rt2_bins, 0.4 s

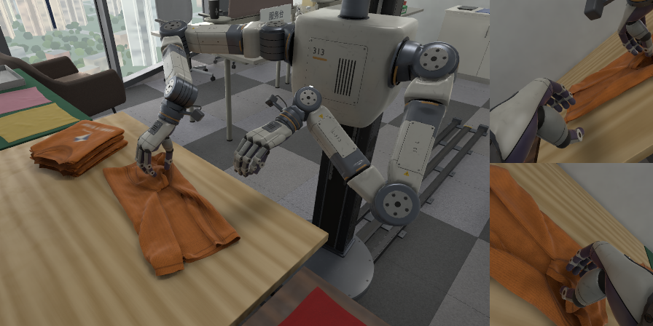R 501 -316 852, 0 0 -100, 98 -18 0, 29, tips 15 25 125, 21 69 125, 4 69 125, -12 69 122, -28 71 109. L 414 -71 907, 41 -11 -91, -88 23 -42, 44, tips 14 -17 124, 21 -76 125, 4 -76 125, -13 -77 122, -28 -78 109. Base. Camera 978 353 1387, -66 -51 -55, -61 79 0

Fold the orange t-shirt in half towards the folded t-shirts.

0 134 137 153 127 128 153 161 128 126 128 128 130 128 128 130 128 128 130 128 128 130 128 128 128 128 128 128 128 138 128 128 128 128 128 128 128 128 128 128 128 128 128 128 128 128 128 128
